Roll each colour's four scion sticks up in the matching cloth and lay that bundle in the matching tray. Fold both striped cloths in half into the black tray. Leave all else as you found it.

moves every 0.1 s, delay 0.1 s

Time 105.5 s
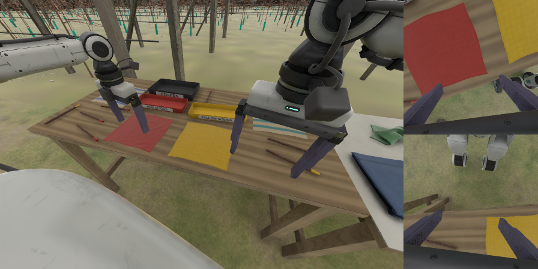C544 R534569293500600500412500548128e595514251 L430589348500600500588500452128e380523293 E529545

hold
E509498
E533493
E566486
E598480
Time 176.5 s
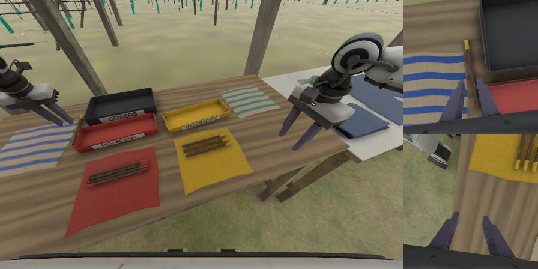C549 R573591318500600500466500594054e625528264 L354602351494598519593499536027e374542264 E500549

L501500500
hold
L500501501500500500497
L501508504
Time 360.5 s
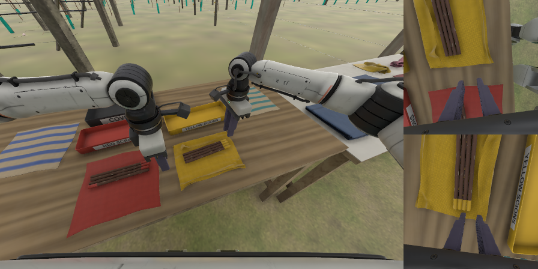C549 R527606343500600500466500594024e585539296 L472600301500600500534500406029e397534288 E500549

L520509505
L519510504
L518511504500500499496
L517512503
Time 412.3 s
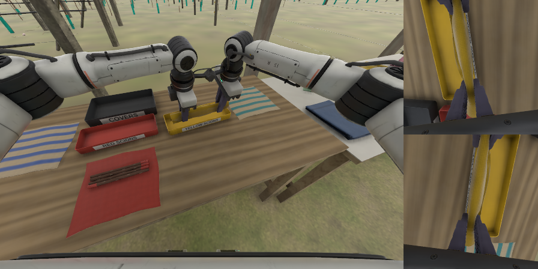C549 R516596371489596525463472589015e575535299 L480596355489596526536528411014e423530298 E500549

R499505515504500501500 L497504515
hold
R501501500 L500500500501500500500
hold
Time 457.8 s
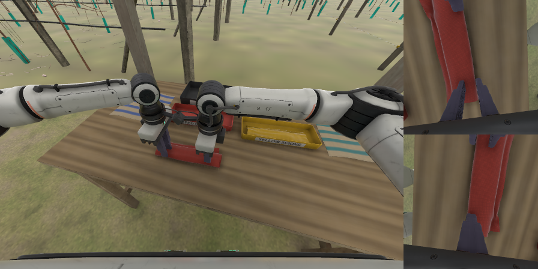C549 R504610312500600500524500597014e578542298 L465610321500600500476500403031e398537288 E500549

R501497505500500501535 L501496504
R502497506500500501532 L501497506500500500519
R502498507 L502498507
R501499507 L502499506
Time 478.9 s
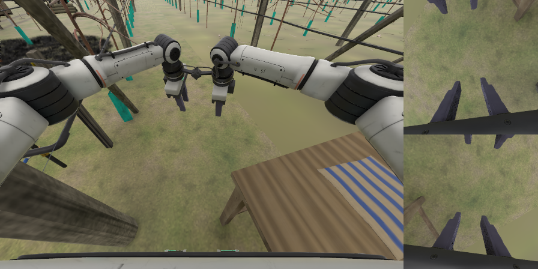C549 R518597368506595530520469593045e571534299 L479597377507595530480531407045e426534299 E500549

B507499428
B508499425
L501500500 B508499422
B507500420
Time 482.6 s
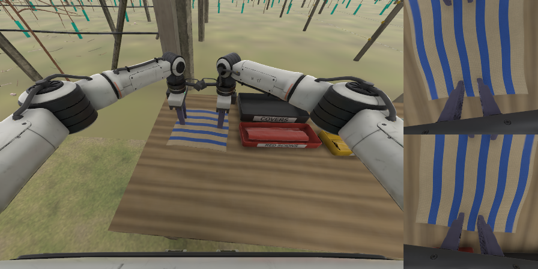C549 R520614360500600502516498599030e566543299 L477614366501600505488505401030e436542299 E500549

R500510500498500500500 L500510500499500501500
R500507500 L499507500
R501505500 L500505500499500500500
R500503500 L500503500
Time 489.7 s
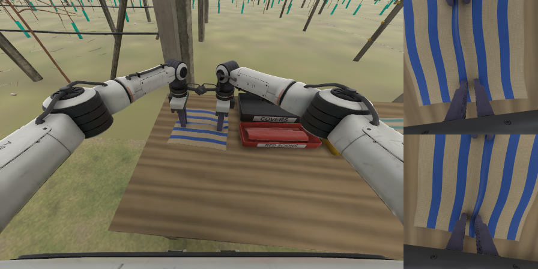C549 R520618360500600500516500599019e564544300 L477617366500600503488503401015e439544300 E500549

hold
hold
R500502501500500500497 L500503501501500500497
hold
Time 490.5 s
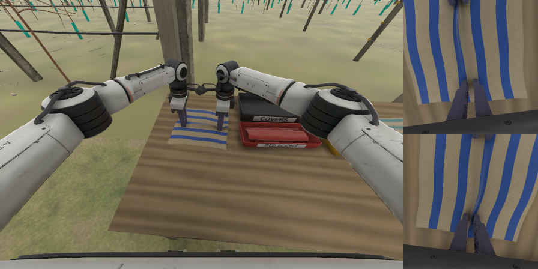C549 R520618360500600500516500599009e564544300 L477617366500600503488503401009e439544300 E500549

hold
hold
R500502501500500500497 L500503501500500500497
hold
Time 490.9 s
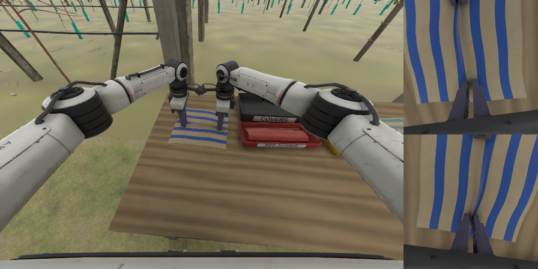C549 R520618360500600500516500599003e564544300 L477617366500600503488503401002e439544300 E500549

R500502500500500500505 L500503501500500500506
hold
R500502501499500500504 L500503501501500500504
hold
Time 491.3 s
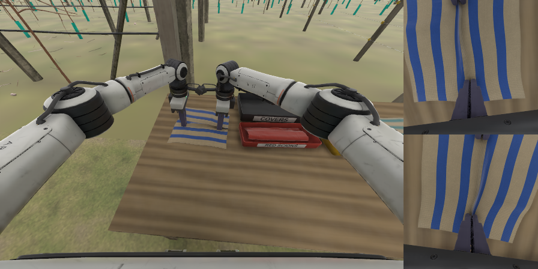C549 R520618360500600500516500599005e564544300 L477617366500600504488504401006e439544300 E500549

R500502500500500500500 L500503500500500500495
R500502500500500500495
L500503500
hold
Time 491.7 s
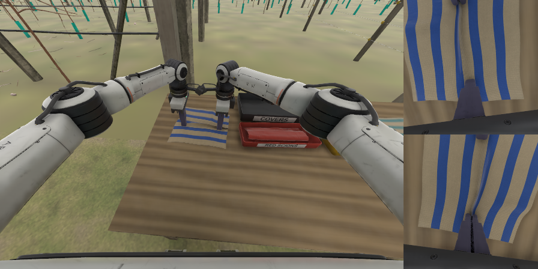C549 R520618360500600500516500599002e564544300 L477617366500600503488503401000e439544300 E500549

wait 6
L500503495
L501503489500501500500
L500503487
L500502489499501500500
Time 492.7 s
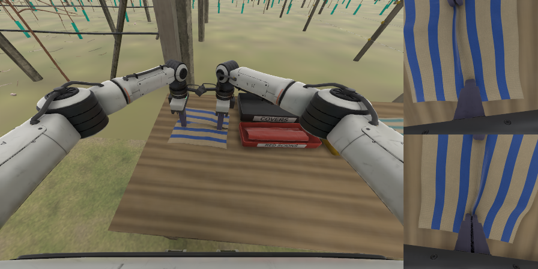C549 R520618360500600500516500599002e564544300 L477617363500600504487504401000e433544299 E500549

L500502493e493497499
L500502496499501500510
L500502498499500500508
hold
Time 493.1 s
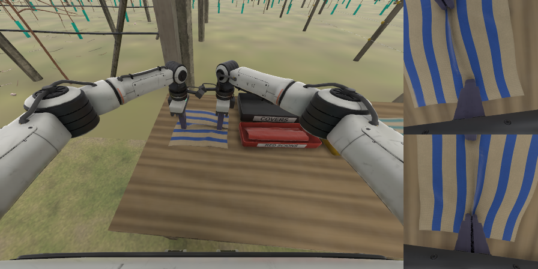C549 R520617360500600500516500599002e564544300 L477617361500600503486503401003e432543299 E500549

hold
L500502500500500500506
L500502501
L500502502500501500511
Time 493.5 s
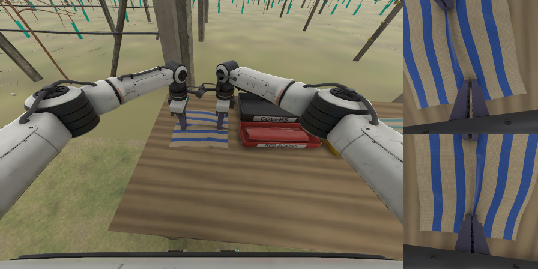C549 R520618360500600500516500599002e564544300 L477617361500600503486503401007e432543299 E500549

L500502503
L500502505499500500506
L500502506
L500502505500500500504
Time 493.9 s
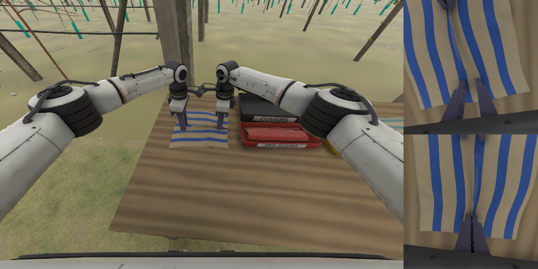C549 R520618360500600500516500599002e564544300 L477617362500600502486502401023e435543299 E500549

L500502505
L500502504500500500500
hold
L500503501499500500500
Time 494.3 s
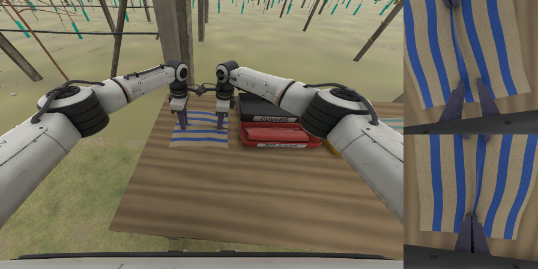C549 R520618360500600500516500599002e564544300 L477617364500600501486501401027e438543300 E500549

hold
L500503501499500500500
hold
L500503501500500500495
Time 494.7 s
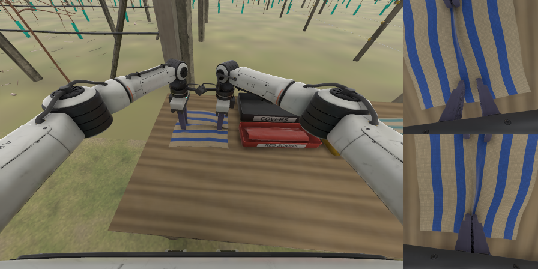C549 R520618360500600500516500599002e564544300 L477617364500600499486499401027e440543300 E500549

hold
hold
hold
hold
hold
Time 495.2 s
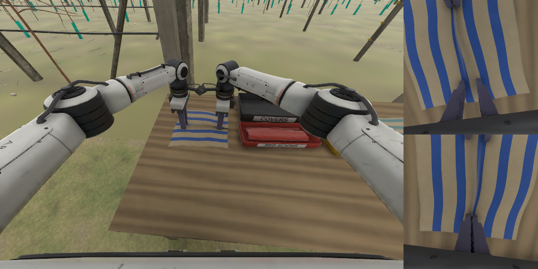C549 R520618360500600500516500599002e564544300 L477617364500600500486500401022e440543300 E500549

L500503500500500500497
hold
hold
hold
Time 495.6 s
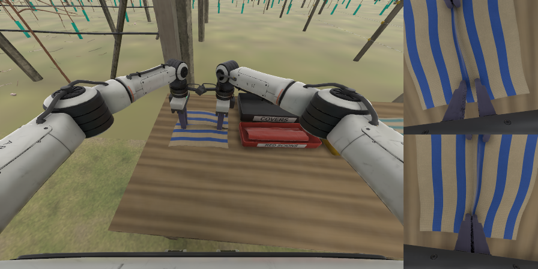C549 R520618360500600500516500599002e564544300 L477617364500600500486500401020e440543300 E500549

L500503500500500500496
hold
hold
hold
L500503500499500500496
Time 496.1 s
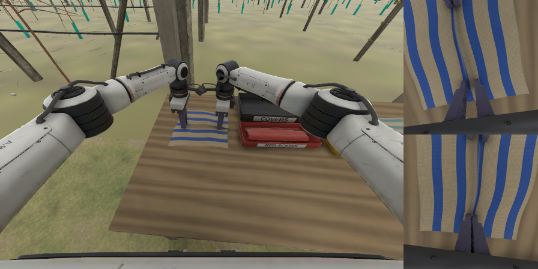C549 R520618360500600500516500599002e564544300 L478617364500600500486500401016e439543300 E500549

hold
hold
hold
L499503500500500500497
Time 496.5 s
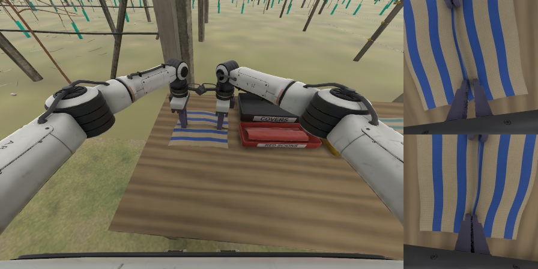C549 R520618360500600500516500599002e564544300 L478617364500600500486500401013e440543300 E500549

hold
hold
hold
L500503500500500500497
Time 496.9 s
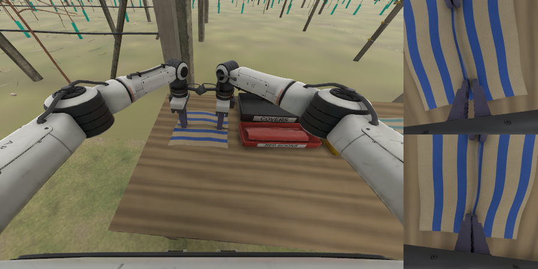C549 R520618360500600500516500599002e564544300 L478617364500600500486500401004e440543300 E500549

L500503500500500500505
L499503500500500500504
hold
L499503500500500500497
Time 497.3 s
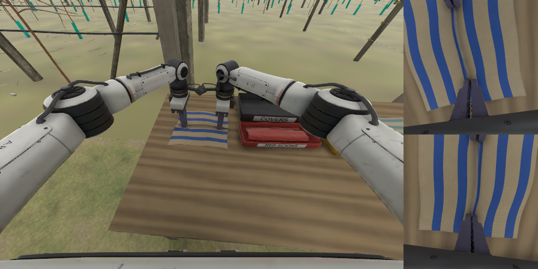C549 R520618360500600500516500599002e564544300 L478617364500600500486500401004e439543300 E500549

hold
L500503500500500501497
L500503500499500501505
L500503500499500500500
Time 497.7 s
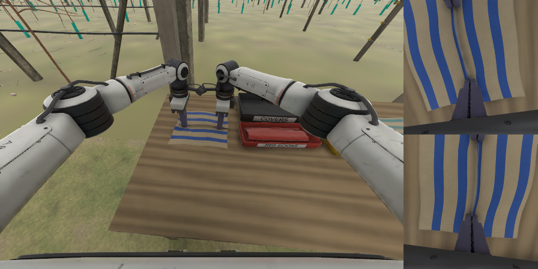C549 R520618360500600500516500599002e564544300 L478617364500600500486500401002e440543300 E500549

hold
hold
L499503500500500500495
hold
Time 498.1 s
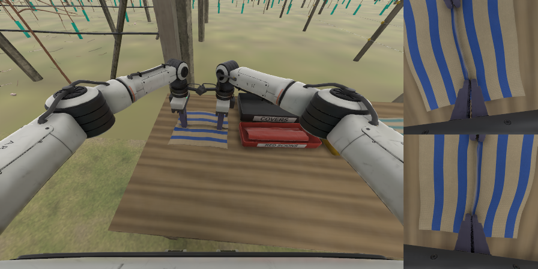C549 R520618360500600500516500599002e564544300 L478617364500600500486500401004e440543300 E500549

hold
hold
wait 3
R500496500501498500500 L500497501501498500500
R501489500502496500500 L500490501503497500500
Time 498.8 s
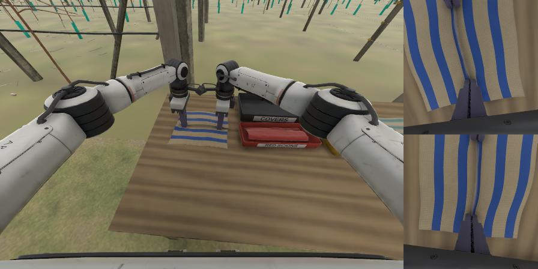C549 R520617360500600500515500599002e565544300 L478617364500600500486500401001e439543300 E500549

R501483500503495500500 L499483500504497500500
R500478500504496499500 L500478499504497499500
R500473500505498499500 L500473500504498499500
R500469500505499500500 L500469500505499499500
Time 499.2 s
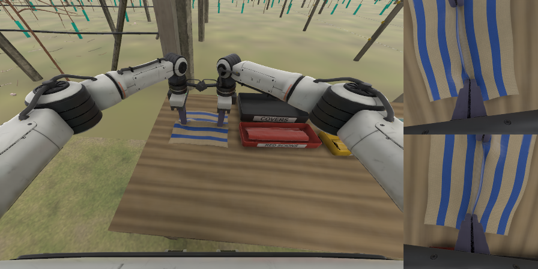C549 R520609360501600506509494599002e570539299 L478609364501600506491506401001e432539299 E500549

R500467500506499500500 L500466498506499500500
R500465500506499499500 L500465497506499500500e485479498
R501465499506498499500 L500466497506498499500e485480497
R500467499507498500500 L500467496506498499500e484483495
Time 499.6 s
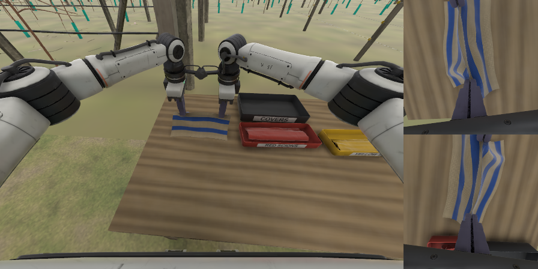C549 R520594360501599515507485599002e575532298 L478594363501599515492515401001e424531298 E500549

R500469498507498500500 L499468494507498500500e486485496
R500468497506497499500 L499468493507497500500e488484496
R500469494506497499500 L500470490506497499500e486485494
R499471491506497500500 L500471487506497499500
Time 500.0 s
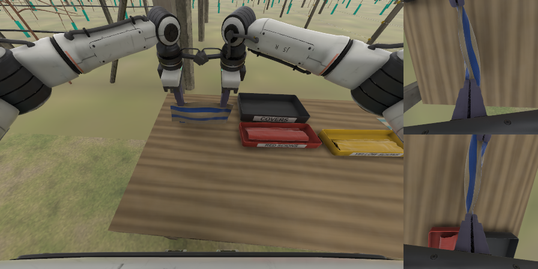C549 R520580359501597525503475597002e580525297 L477580360501597526496526404001e418524296 E500549

R500473488506498500500 L500472484506497500500
R500475487506498500500 L500475483505498500500
R500485492 L500485489503499500500
R500495498
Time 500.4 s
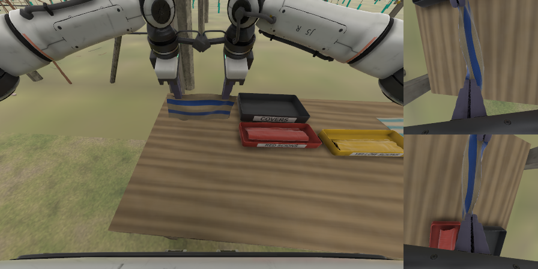C549 R520568354500594534500466594002e584521295 L477568353500594535500535406001e413519294 E500549

hold
hold
hold
hold
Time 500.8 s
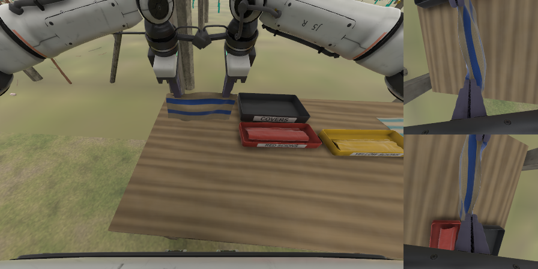C549 R520568353500594534500466594002e584520294 L477568353500594534500534406001e413519293 E500549

hold
hold
hold
hold
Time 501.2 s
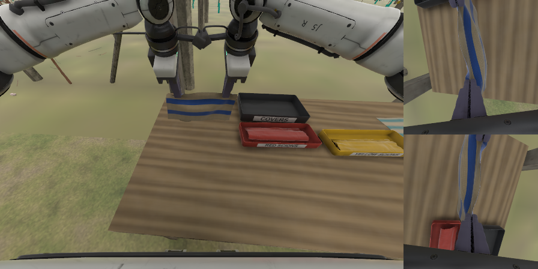C549 R520568353500594534500466594002e584520294 L477568353500594534500534406001e413519293 E500549

B500500501
B500500505
B499500512
L499499500 B498500519
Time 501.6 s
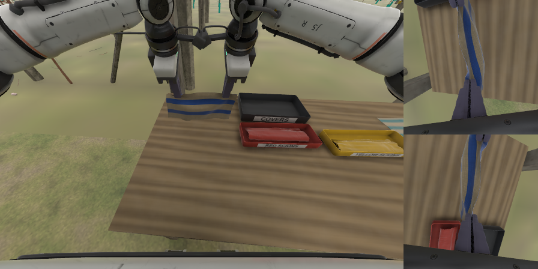C549 R520568353500594534500466594002e583520295 L477568353500594534500534406001e412519293 E500549

B497500526
R499500500501499500500 L499500500500499500500 B497500533
R499500500 B496500540
L499500500 B496500546
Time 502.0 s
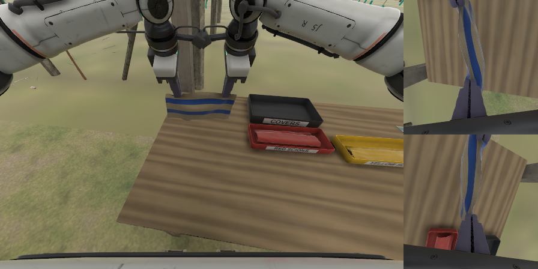C549 R520568353499594534499466594002e583521296 L477568353500594534501534406001e412519292 E500549

B495500551
R499500500 B495500556
B494499561
L499500500 B494499566
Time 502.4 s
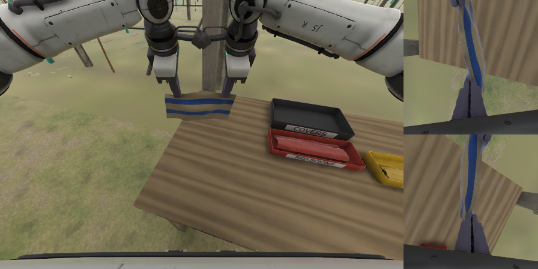C549 R520568353499594534499466594002e584521294 L477568353500594534501534406001e413519293 E500549

B493500570
B493500573
B493499576
L500500499 B493499579
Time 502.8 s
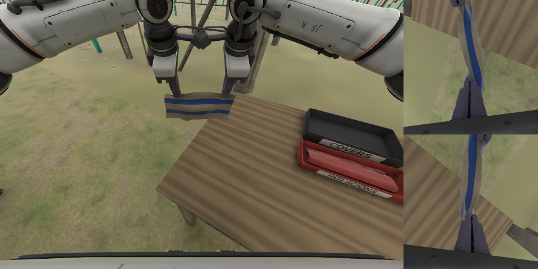C549 R520568353500594534499466594002e582521297 L477568353500594534501534406001e410519290 E500549

R500500500 B493499581
B492500581
B492500582
B492499582
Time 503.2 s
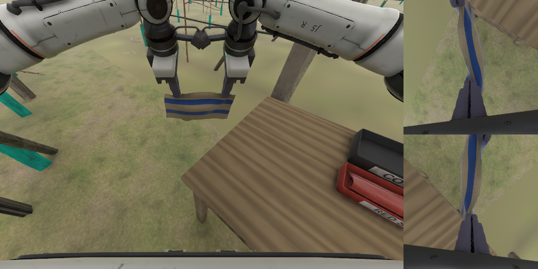C549 R520568353500594534499466594002e581521297 L477568353500594534501534406001e410519290 E500549

B493499581
B493500580
B493500578
B493499576
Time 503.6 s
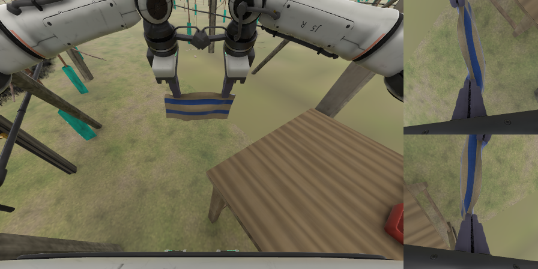C549 R520568353500594534500466594002e581521296 L477568353500594534501534406001e410519290 E500549

B493499572
B493500569
B494500565
B495500560
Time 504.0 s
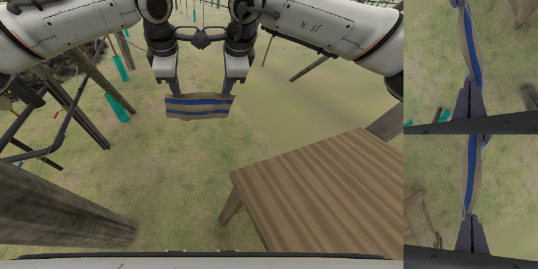C549 R520568353500594534499466594002e582521296 L477568353500594534501534406001e411519291 E500549

B495500555
R501500500 L501500500 B495499549
L501500500 B496499543
B497500538
